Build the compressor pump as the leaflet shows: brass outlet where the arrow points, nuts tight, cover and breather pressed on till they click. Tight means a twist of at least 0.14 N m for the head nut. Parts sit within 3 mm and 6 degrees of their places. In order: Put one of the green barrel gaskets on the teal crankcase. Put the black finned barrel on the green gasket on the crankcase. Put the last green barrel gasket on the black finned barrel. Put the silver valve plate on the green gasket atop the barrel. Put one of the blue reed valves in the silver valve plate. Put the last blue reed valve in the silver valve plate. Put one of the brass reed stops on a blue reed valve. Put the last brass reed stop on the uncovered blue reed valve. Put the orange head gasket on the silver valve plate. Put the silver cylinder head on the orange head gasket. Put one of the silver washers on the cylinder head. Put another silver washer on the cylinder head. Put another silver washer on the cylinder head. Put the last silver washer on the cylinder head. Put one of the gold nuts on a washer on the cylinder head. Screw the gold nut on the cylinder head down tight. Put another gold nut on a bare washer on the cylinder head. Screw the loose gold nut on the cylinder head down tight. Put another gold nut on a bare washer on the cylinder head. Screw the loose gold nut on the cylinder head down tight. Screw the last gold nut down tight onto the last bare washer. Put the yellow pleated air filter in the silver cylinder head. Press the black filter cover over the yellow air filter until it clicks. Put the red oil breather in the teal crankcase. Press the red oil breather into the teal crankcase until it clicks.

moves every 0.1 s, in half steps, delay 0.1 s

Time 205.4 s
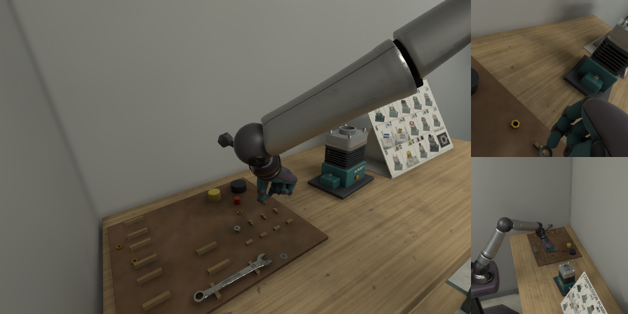C523 R516585377486598513569500573003t518533607i519558608m506544565r490541557l478541552e576492314

R602426545500514498500e561468478
R604430547500514498500
R607434548500516498500
R610440552500516500500
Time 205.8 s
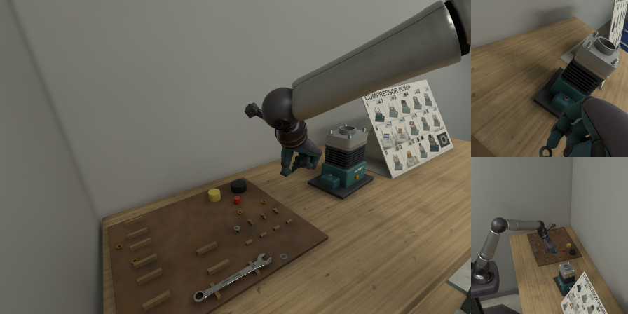C523 R533573385487598514574500567003t518533607i519558608m506544565r490541557l478541552e587486310

R612446551500516500500
R616454554500516500500
R616460554502516500500
R618464554502518500500
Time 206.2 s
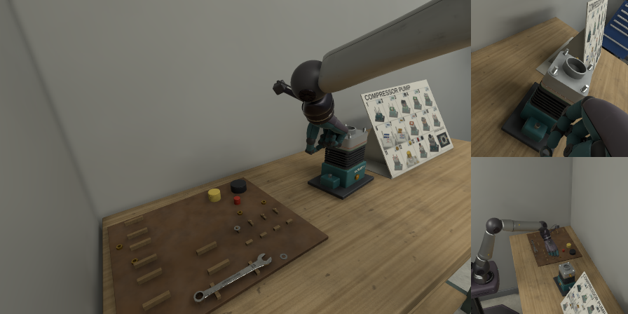C523 R552563394488598515580500560003t518533607i519558608m506544565r490541557l478541552e594483307

R616466552502516500500
R607470548500516500500e528498506
R591476539500512500500
R559486526500508500500
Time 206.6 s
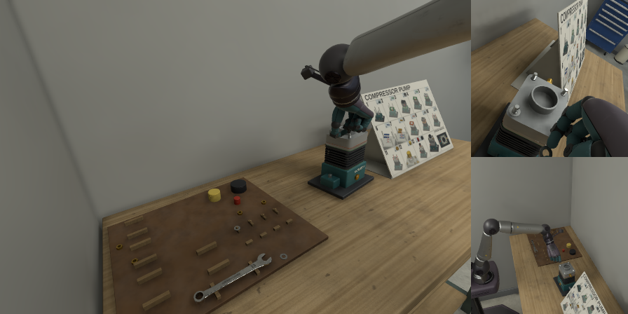C523 R571558403490598517586500552003t518533607i519558608m506544565r490541557l478541552e599482306

R529492512
hold
hold
hold
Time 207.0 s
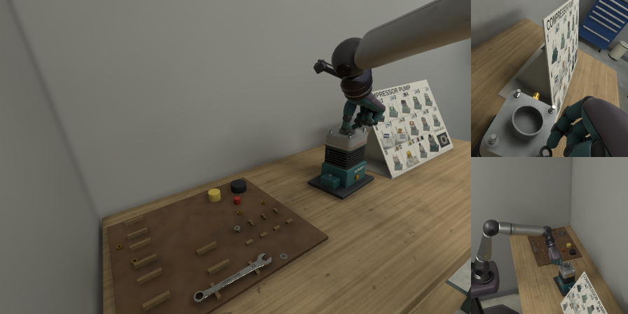C523 R578556406491598517587500549003t518533607i519558608m506544565r490541557l478541552e601482307

hold
hold
R501500496
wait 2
Rt500505497i500496499r500501500
hold
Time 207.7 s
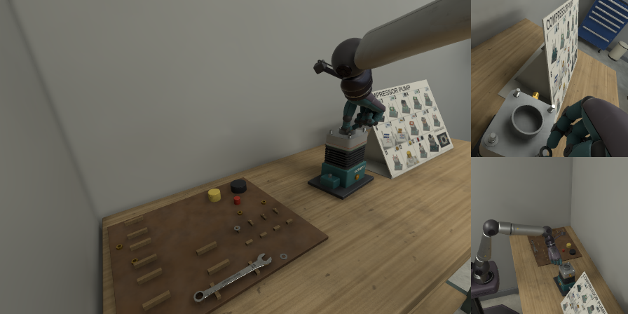C523 R578556406491598517587500549003t518533607i519558608m506544565r490541557l478541552e601481306

hold
hold
R500506500
R498512502498500498500
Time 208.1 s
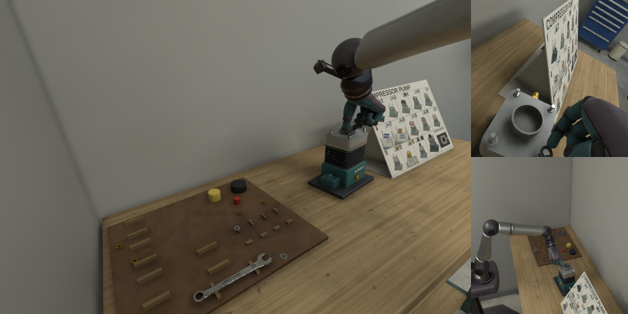C523 R578556406491598517587500549002t518534606i518558609m506544565r490542558l478541552e601481306

R498514502
R500512502
Rt500503498i501494497
R502504498
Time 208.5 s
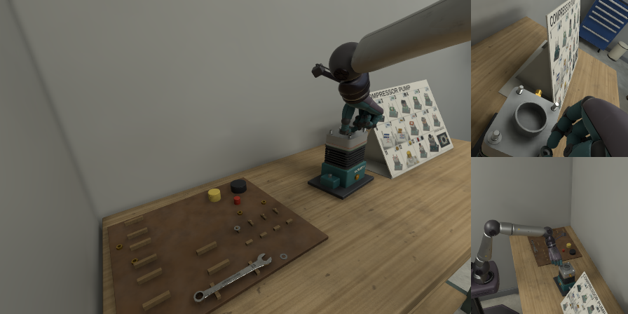C523 R578558407492598516587500549002t518534606i518558609m506544565r490542558l478541552e600482308

hold
hold
R502500498
R503500497
hold
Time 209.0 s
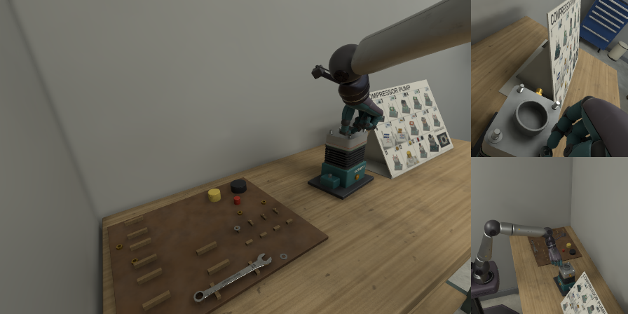C523 R578559406492598516587500549002t518534606i518558609m506544565r490542558l478541552e600482308

R504498499
R502498502
hold
R500500500
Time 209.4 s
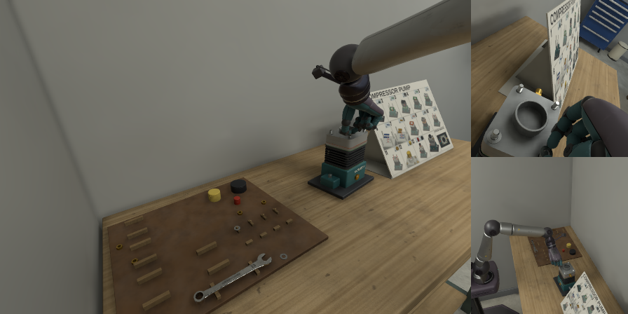C523 R578559407492598516587500549002t518534606i518558609m506544565r490542558l478541552e600482308

R500500498
R499500496
hold
R501500496
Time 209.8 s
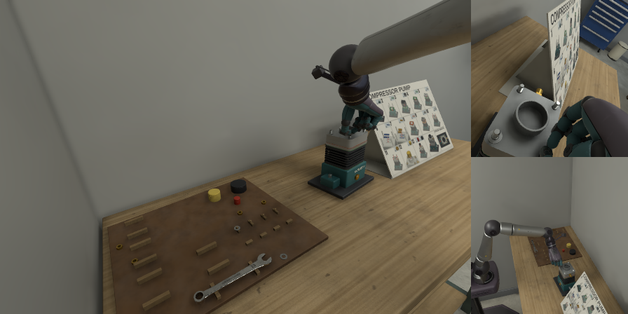C523 R578559406492598516587500549002t518534606i518558609m506544565r490542558l478541552e600482308

R503500497
R504500499
hold
hold
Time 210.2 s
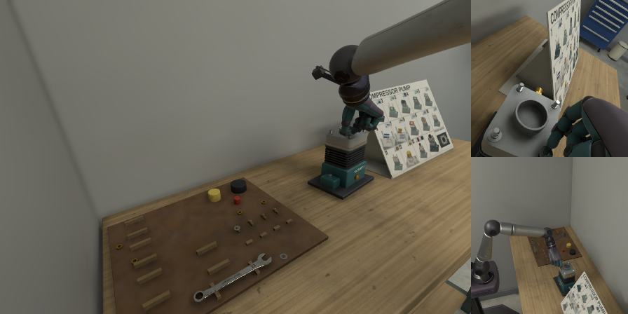C523 R578559406492598516587500549002t518534606i518558609m506544565r490542558l478541552e600482308

R500500502
R500500500
hold
hold
R502500498
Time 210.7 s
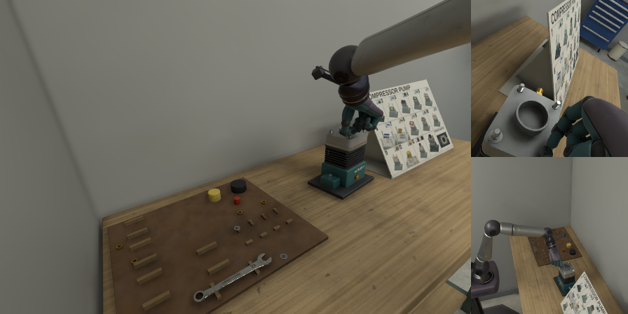C523 R578560407492598516587500549002t517534606i518558609m506544565r490542558l478541552e600482308

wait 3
R502508498
R502514498t500503499i501494496
R502516498
hold
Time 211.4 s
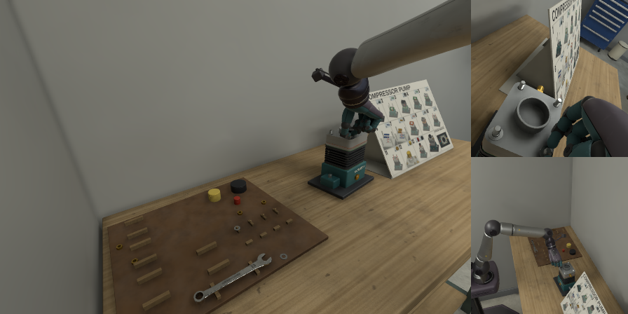C523 R578561406492598516587500549003t517533606i518558609m506544565r490542558l478541552e600482308

hold
hold
Rt500502499i501496498
Rt500501499i500498499
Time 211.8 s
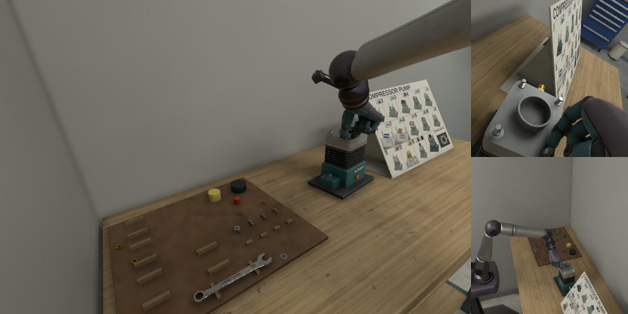C523 R578562406491598516587500549003t517533607i518558608m506544565r490542558l478541552e600483309

Rt500499500i500501500
Rt500496501i500503500
Rt500494501i499506500
Rt500496500i499507500m500499504r500498503l500499503
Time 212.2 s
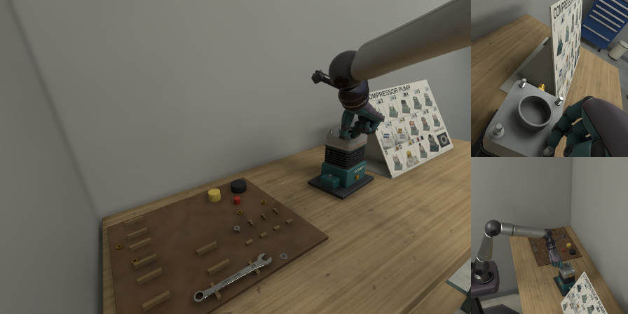C523 R578562406491598516587500549006t517531607i518560608m506544565r490542558l478541552e600483309

Rm500500506r500497504l500499504
Rt500500499m500500506r500499506l500499502
Rm500500505l500500502
Rr500501503
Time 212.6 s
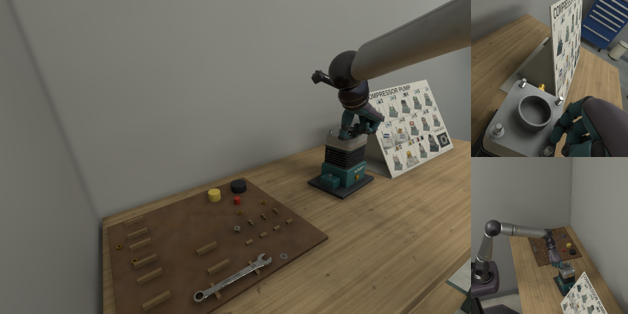C523 R578562406492598516587500549012t517528607i517566608m506544571r490540563l478540555e600483309

Rm500500502r500500502l501500502
Rr500500502
Rm500500501l500500502
Rl500500502
hold
R502490500t500499500i500501499
R502476500
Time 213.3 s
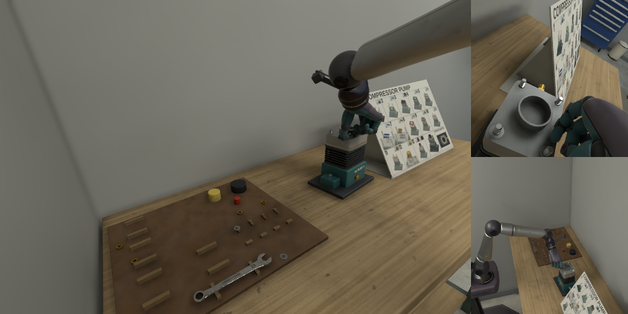C523 R578562406492598516587500549012t517528606i517566608m506543574r490540566l478540559e600483309

R500460498l501499500
R492448493
R469454482498496500500
R433474466496492499500
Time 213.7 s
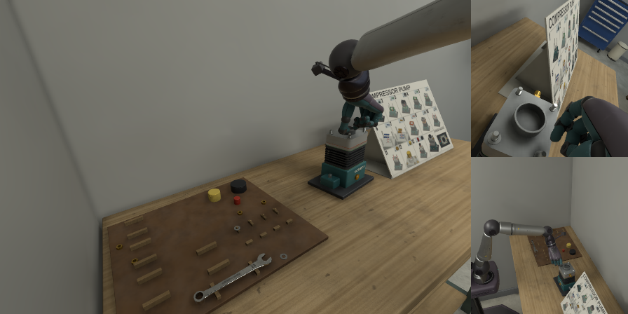C523 R577556406491598516587500549013t517527606i517567607m506543574r490540566l479539559e600482307

R403500450495488497500
R385522441495486495500e471508508
R382536438495486495500
R384542438493486497500
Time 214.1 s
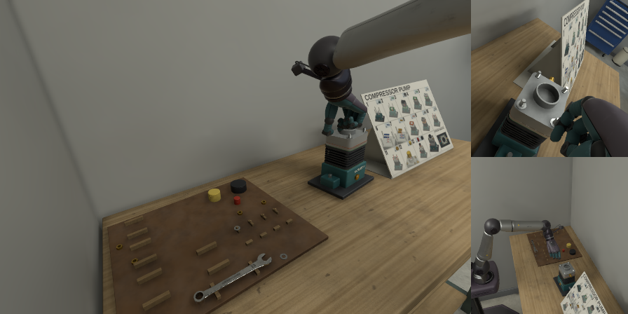C523 R561556398492599513584500554013t517527606i517567607m506543574r490540566l479539559e597482306

R384544440493486497500
R384544440495486497500
R384546440495486497500
R382546440495486497500e442530527
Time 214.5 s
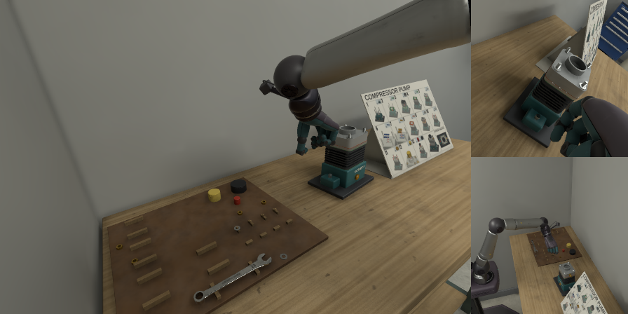C523 R541563388494599509579500561013t517527606i517567607m506543574r490540566l479539559e590485309

R384546440495486497500
R384546440495486497500
R384546440495486495500
R384546440495486495500
